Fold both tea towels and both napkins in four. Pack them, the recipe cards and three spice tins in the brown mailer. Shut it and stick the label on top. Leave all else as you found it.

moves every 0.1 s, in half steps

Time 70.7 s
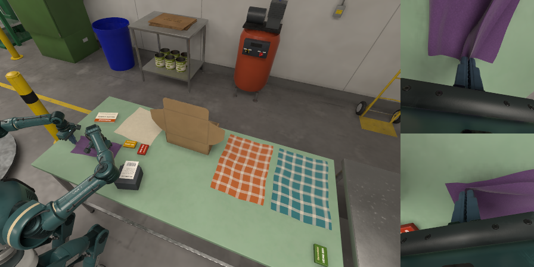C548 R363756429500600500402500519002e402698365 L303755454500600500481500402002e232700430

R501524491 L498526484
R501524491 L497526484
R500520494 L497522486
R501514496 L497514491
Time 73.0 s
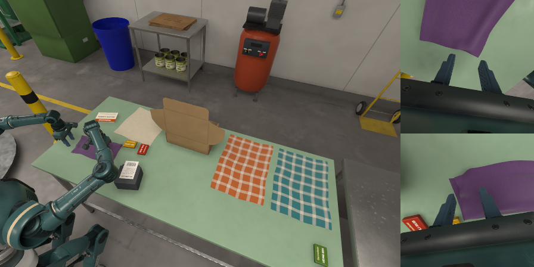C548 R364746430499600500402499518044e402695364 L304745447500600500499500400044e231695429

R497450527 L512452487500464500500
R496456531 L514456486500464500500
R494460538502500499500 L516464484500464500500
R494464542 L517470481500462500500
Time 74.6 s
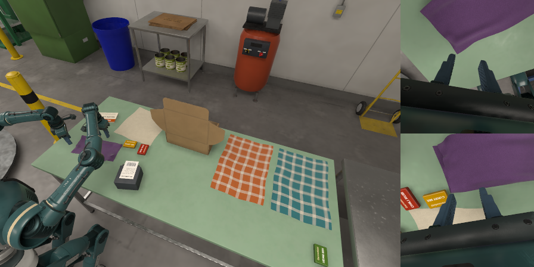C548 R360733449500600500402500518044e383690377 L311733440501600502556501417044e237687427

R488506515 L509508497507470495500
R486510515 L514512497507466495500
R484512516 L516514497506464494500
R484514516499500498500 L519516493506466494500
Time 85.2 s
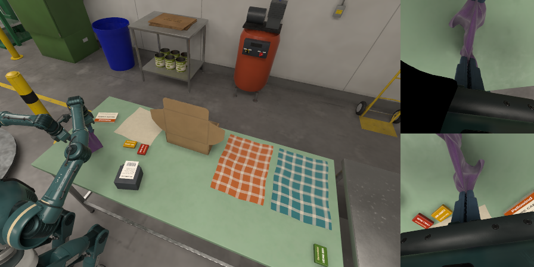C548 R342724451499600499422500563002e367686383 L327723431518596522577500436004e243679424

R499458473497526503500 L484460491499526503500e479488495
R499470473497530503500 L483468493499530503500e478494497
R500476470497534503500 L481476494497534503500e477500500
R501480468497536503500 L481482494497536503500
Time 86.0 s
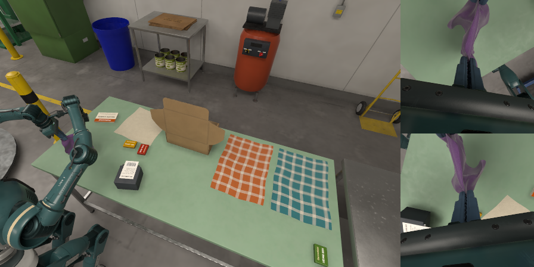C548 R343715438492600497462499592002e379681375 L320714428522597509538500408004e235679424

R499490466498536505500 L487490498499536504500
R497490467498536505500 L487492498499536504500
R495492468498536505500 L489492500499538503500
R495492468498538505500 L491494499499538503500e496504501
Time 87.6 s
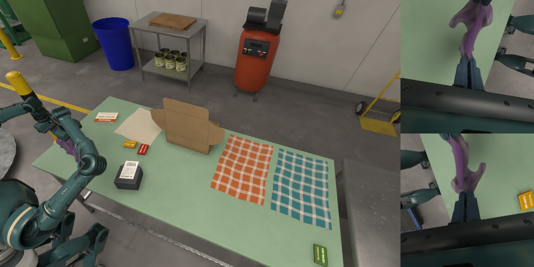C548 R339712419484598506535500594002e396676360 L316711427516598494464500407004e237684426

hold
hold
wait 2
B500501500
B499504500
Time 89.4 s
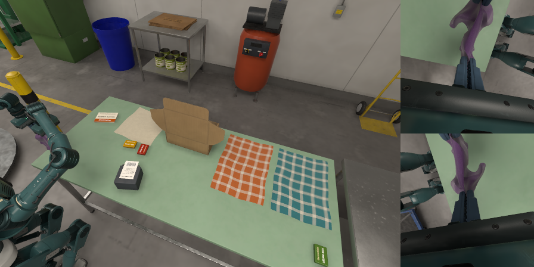C548 R305712427484599506535500594002e364676368 L281711435516598494465500406004e205684433

B495539501
B494539501
B494538501
B495536501
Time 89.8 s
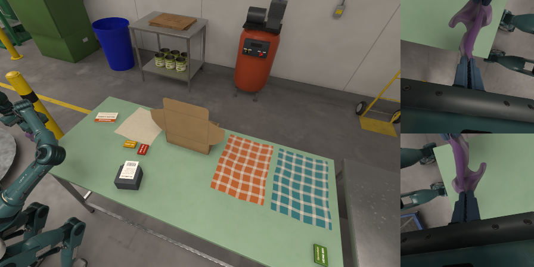C548 R288712430484599506534500594002e348676372 L265711439516598494465500406004e188684436

B495534501
B496531500
R499500498 B496528500
B497524501
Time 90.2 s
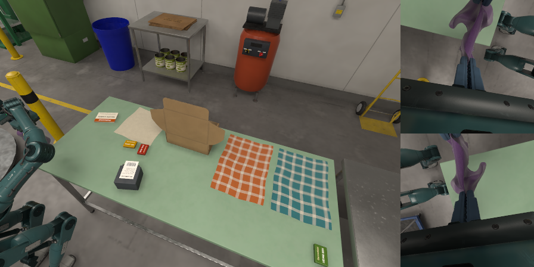C548 R276712433484599506534500594002e335676375 L253711442516598494465500406004e175684439

B497521501
B498516500
B498512500
B499507500
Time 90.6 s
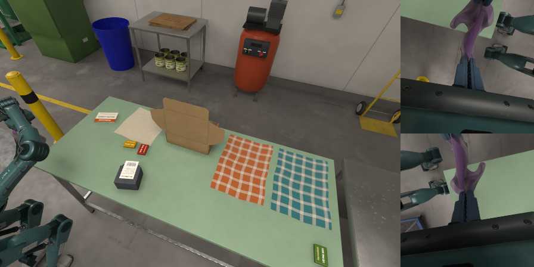C548 R269712435484599506534500594002e328676376 L246711443516598494466500406004e168684440

hold
B500502498
B500504494
B500507489
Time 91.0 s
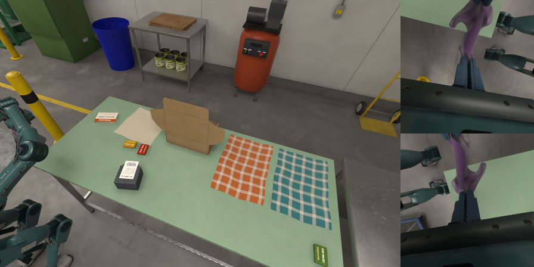C548 R269712434484598506535500594002e326676376 L246711443516598494464500407004e168684441

B499509485
B499512481
B500515477
B500517473
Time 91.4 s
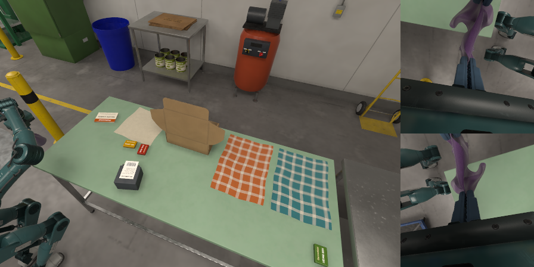C548 R270712433484598507541500591002e324676372 L247711443516598493459500409004e169684445

B500519469
B500521465
B500524461
B500526458
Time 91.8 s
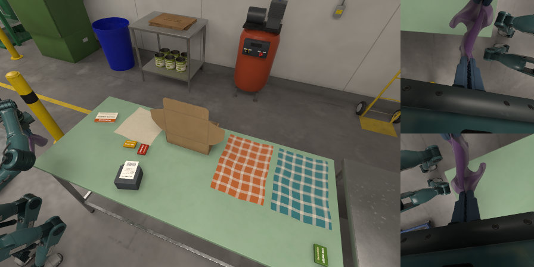C548 R271712431485598509550500587002e319676365 L250711443515599492450500413004e172684453

B500528455
B500530452
B500532448
B501533446
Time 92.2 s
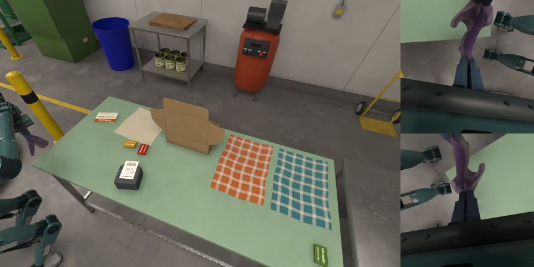C548 R272712427486598511562500579002e310676355 L253711442514599490438500422004e177684463

B501535444
B501536441
B501538438
B501539437
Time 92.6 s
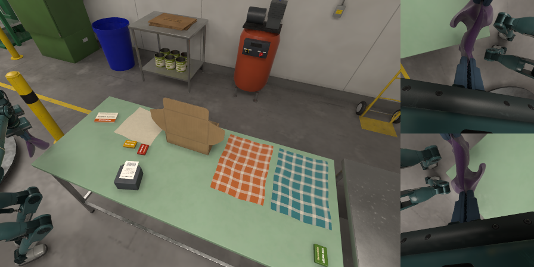C548 R273712423488598513574500567002e299676346 L257711441512599487425500433004e185684474

B501540436
B501541434
B501541433
B501542431
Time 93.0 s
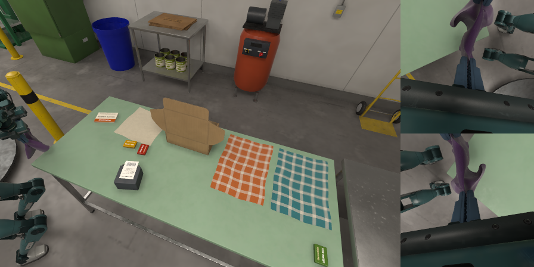C548 R273712418491598515586500552002e284676338 L261711439509599485414500449004e196684485

B501542431
B501542431
B501542432
B501542432
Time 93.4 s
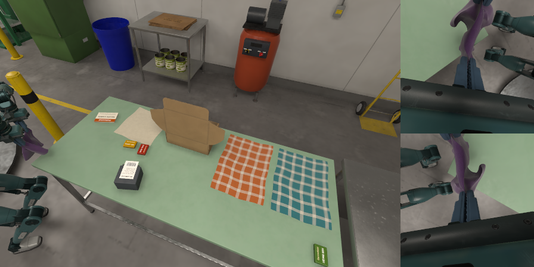C548 R272712413494598516594500534002e267676332 L264711436506599484406500467004e210684494

B501542432
B501541433
B501540435
B501540436
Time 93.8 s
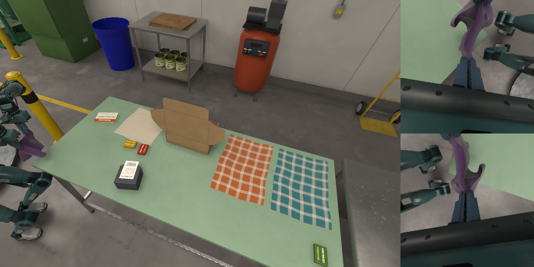C548 R270712408497598517599500515002e249676330 L267711433503599483401500485004e225684500

B501539437
B501537439
B501536441
B500535443
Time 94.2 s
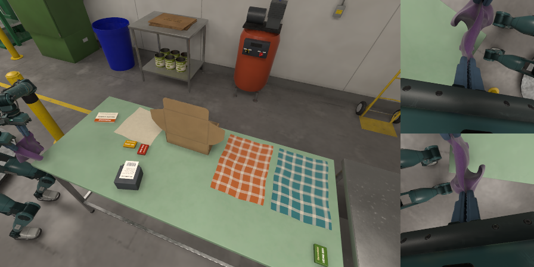C548 R268712404500598517600500497002e233676331 L269711429500599483400500503004e240684503

B500533447
B500531450
B501530452
B500528455
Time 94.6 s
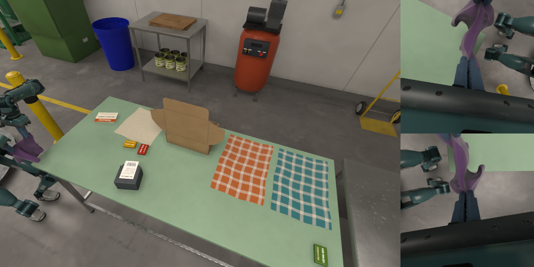C548 R266712402503598517599500483002e220676334 L270711426497599483402500517004e252684503

B500525458
B500523462
B500521466
B500519470
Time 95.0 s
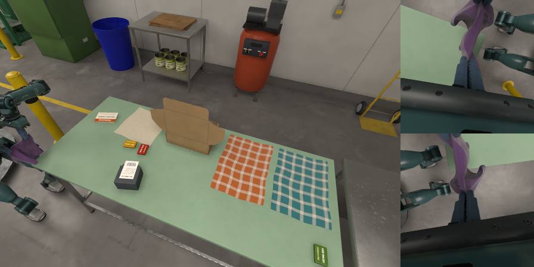C548 R264712400505598517596500473002e211676338 L270711424496598483404500528004e261684502

B500516473
B500514477
B500511482
B499509486
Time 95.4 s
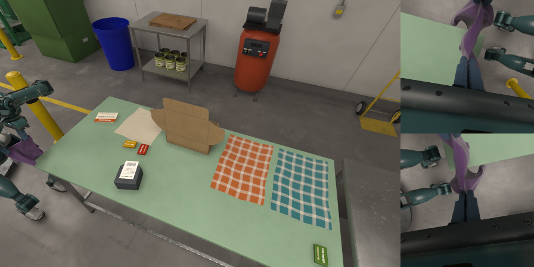C548 R262712399506599516594500467002e205676341 L270711422495598484406500534004e267684501

B499506490
B500504494
hold
B500501500
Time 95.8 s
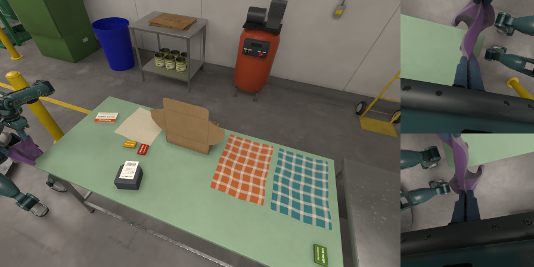C548 R262712399506599516594500465002e204676342 L271711422494598484406500535004e268684501

B500503501
B500506500
B500508500
B500510500
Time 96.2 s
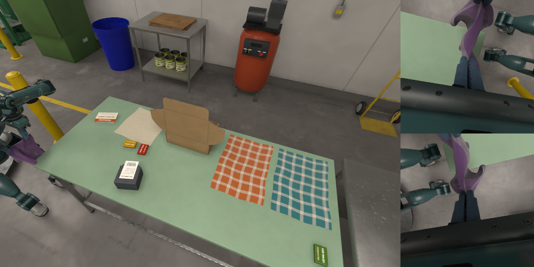C548 R263712401506598516594500465002e204676343 L271711424494598484406500535004e269684503

B500512500
B500515499
B500516499
B500518500
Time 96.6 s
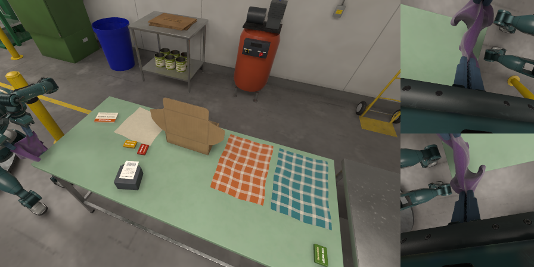C548 R265712407506598516594500465002e206676349 L273711430494598484406500535004e271684508

B500520500
B500522500
B500523500
B500525500
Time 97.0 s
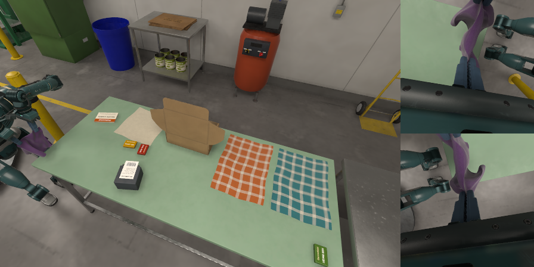C548 R268712415506598516594500465002e209676357 L277711439494598484406500535004e274684516

B500527500
B500529499
B500530499
B500531500
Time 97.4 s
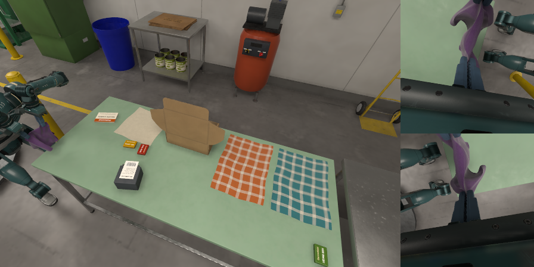C548 R272712427506598516594500465002e213676368 L281711450494599484406500535004e279684527

B500533500
B500534500
B500536499
B500537500
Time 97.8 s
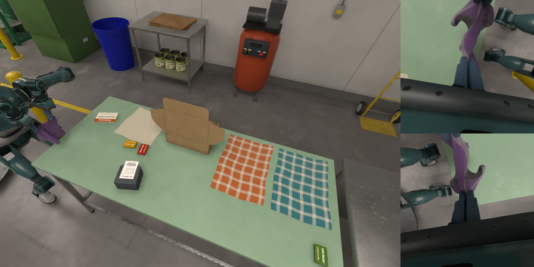C548 R277712440506598516594500465002e218676381 L286711463494598484406500535004e284684540

B500538500
B500538500
B500539499
B500540499
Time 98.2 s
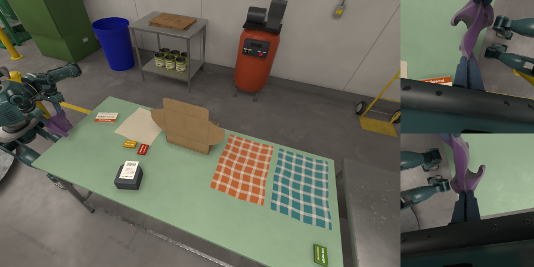C548 R283712455506598516594500465002e224676396 L292711478494598484406500535004e289684555

B500541499
B500542500
B500542500
B500542500
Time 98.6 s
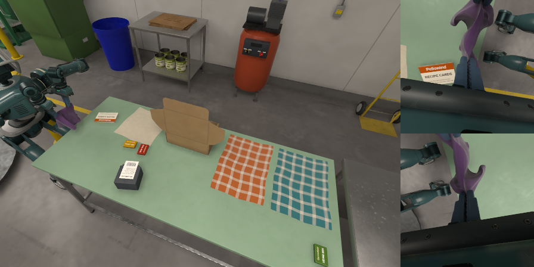C548 R289712471506599516594500465002e230676412 L298711494494598484406500535004e296684571

B500542499
B500542499
B500543499
B500543500
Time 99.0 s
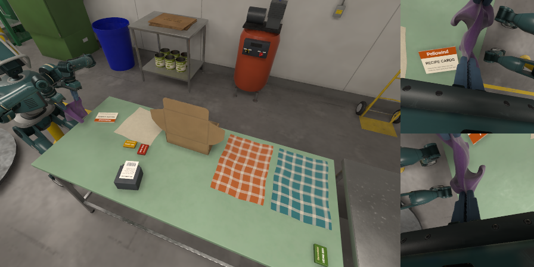C548 R296712487506598516594500465002e236676428 L304711510494599484407500536004e302684587

B500543500
B500542500
B500542499
B500542499
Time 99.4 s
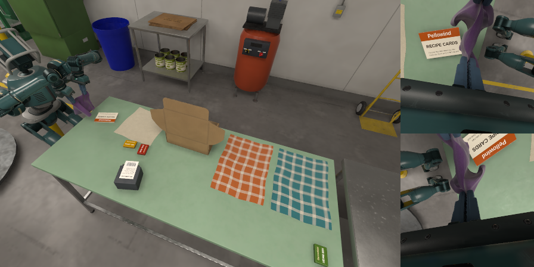C548 R302712504506599516594500465002e242676445 L311711527494598484407500536004e308684603

B500541499
B500540500
B500539500
B500539500
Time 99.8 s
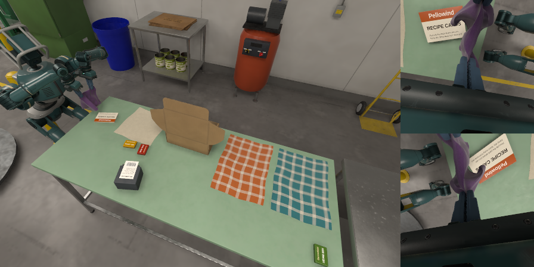C548 R308712519506599516593500464002e248676460 L317711542494598484407500536004e315684619

B500538499
B500537499
B500536500
B500535500
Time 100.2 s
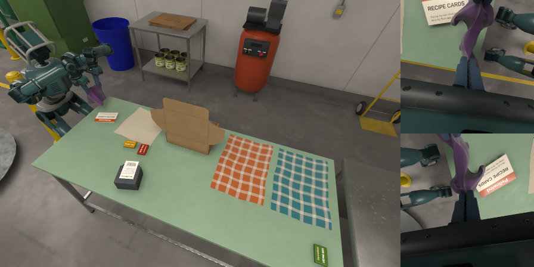C548 R313712533506598516593500464002e254676475 L322711556494598484407500536004e320684633

B500533500
B500531499
B500530499
B500529500
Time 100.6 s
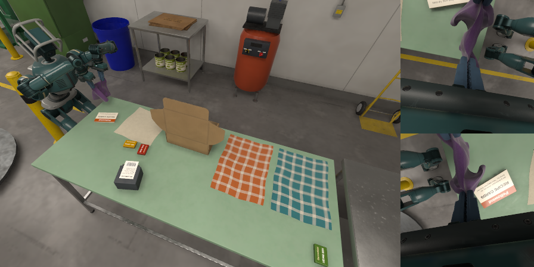C548 R318712545506598516593500464002e258676487 L327711568494598484407500536004e325684645

B500527500
B500525500
B500523499
B500522500
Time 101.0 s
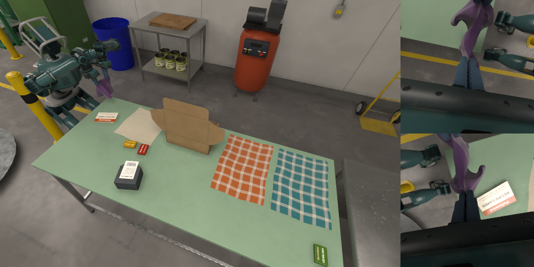C548 R322712555506599516593500464002e262676497 L330711578494598484407500536004e329684655

B500520500
B500518500
B500516500
B500515500
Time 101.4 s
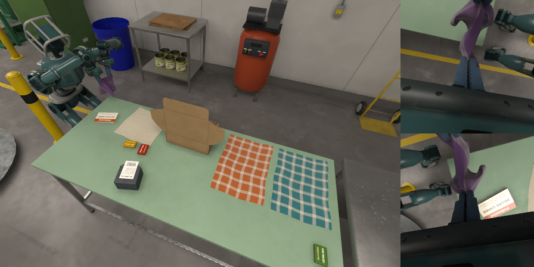C548 R324712561506599516593500464002e265676504 L333711585494598484407500536004e332684662

B500513500
B500510499
B500508500
B500506500
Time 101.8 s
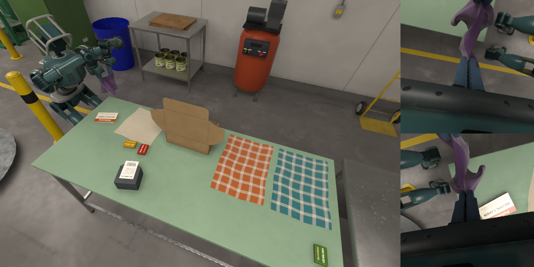C548 R326712565506598516593500464002e267676508 L335711588494598484407500536004e334684667

B500504500
hold
B500501499
B500503496
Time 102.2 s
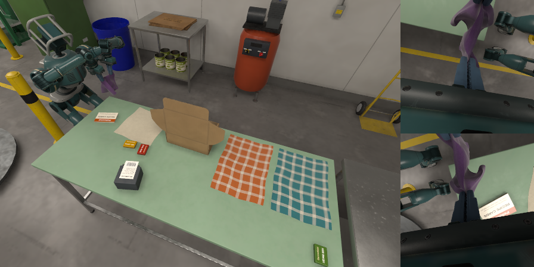C548 R326712566506598516593500464002e267676509 L335711589494598484407500536004e334684667

B500506492
B501508487
B501511483
B501513479
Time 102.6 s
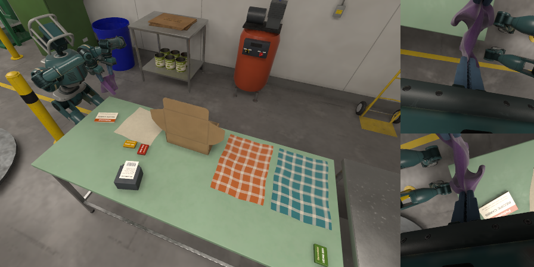C548 R326712565507598516592500460002e265676511 L335711588493599484408500540004e337684667

B500516476
B500518473
B501520469
B501522466
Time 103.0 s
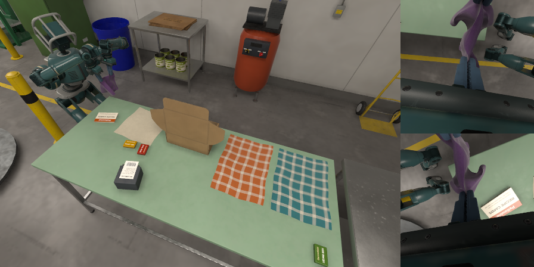C548 R324712565508598515588500453002e259676515 L336711586492598485412500548004e343684665

B502524462
B502527459
B502529456
B501530453
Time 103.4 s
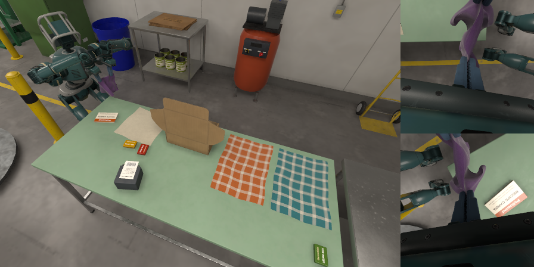C548 R322712564510598514582500442002e252676522 L336711584490599486418500558004e353684661

B502531451
B502533448
B503535446
B503537443
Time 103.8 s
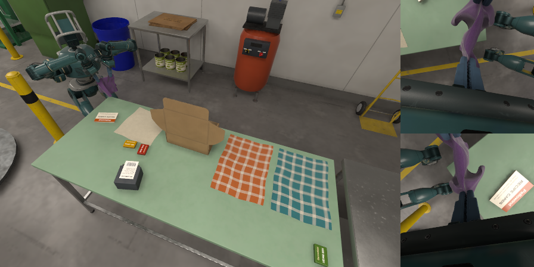C548 R319712563512598513572500431002e244676532 L336711580488599487428500570004e364684654

B503538441
B503539440
B503540439
B503540437
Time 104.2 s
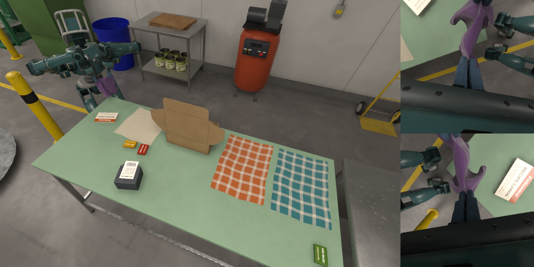C548 R316712562514598510559500419002e236676545 L336711577486599490441500581004e376684644

B503541436
B503541436
B503542435
B503542435
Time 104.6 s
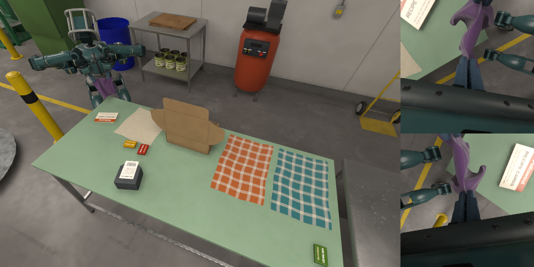C548 R312712562516598507543500410002e231676560 L335711573485599492458500591004e387684632

B503542434
B504542435
B504542435
B503542436
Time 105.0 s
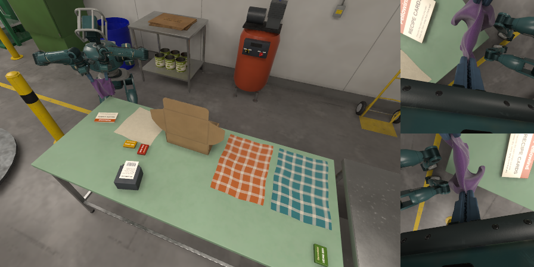C548 R309712563517598504525500403002e228676576 L333711569483599495475500597004e395684617

B503541437
B503540438
B503539439
B503538441
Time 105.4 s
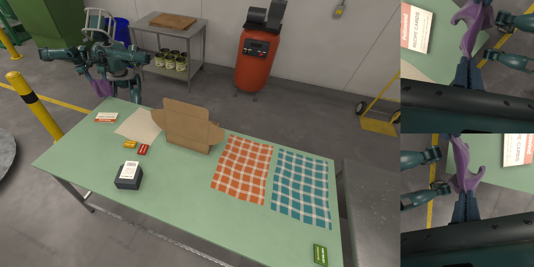C548 R306712564517598501507500400002e229676592 L330711566483599498493500600004e400684602

B503537443
B503535445
B502534447
B502532449
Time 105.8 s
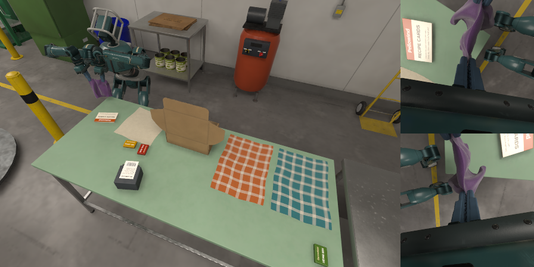C548 R303712566517598499492500400002e232676605 L328711564483599501509500600004e403684588

B502531452
B502529455
B501527459
B501525462
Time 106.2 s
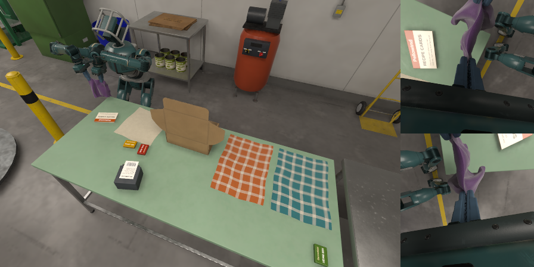C548 R301712567517598496479500402002e236676616 L325711562483599503521500598004e403684576

B501523465
B501521467
B501518471
B501516475
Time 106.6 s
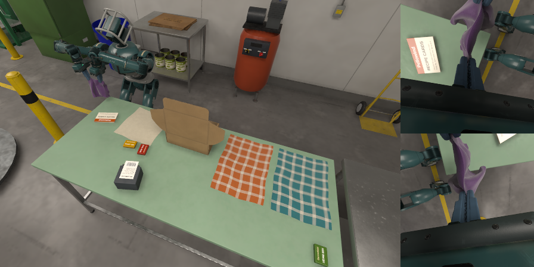C548 R300712569517598495470500405002e239676623 L323711561483598505530500595004e402684568

B501514479
B500511482
B500509486
B500506490
